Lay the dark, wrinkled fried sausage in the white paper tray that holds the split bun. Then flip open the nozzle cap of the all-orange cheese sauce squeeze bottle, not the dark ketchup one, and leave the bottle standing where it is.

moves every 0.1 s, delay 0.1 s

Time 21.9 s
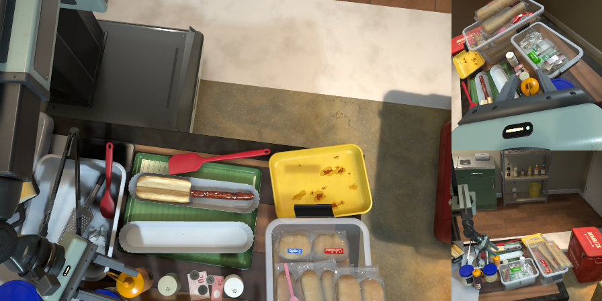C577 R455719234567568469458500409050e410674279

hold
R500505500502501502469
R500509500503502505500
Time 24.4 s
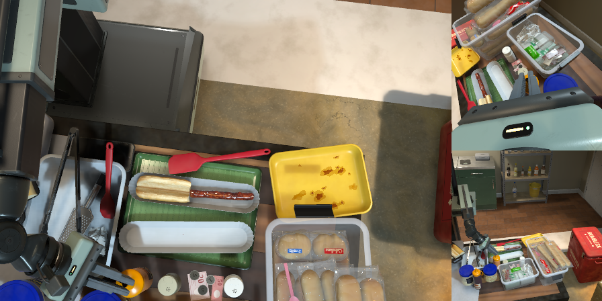C577 R454723235561573470455500410010e413674280

R492496504499500498500
R492496504499500498500
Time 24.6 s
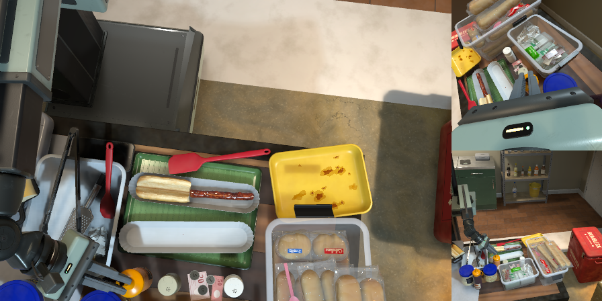C577 R453722235562572469455500410010e412674281

R492496504499500498500
R493497504499500499509
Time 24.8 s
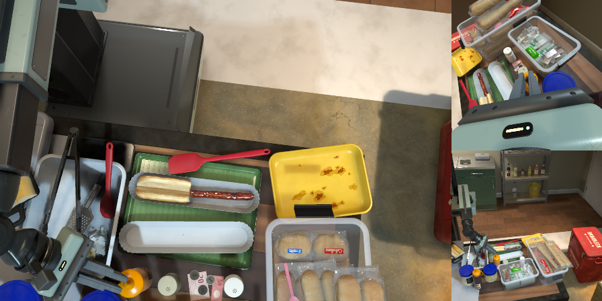C577 R451721236564570468455500410011e409674282

R494498503500499499509
R495499502
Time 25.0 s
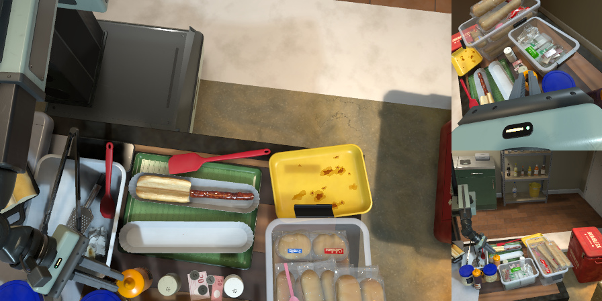C577 R450721237564570468456500410011e408674283

R497500501500500500509
hold
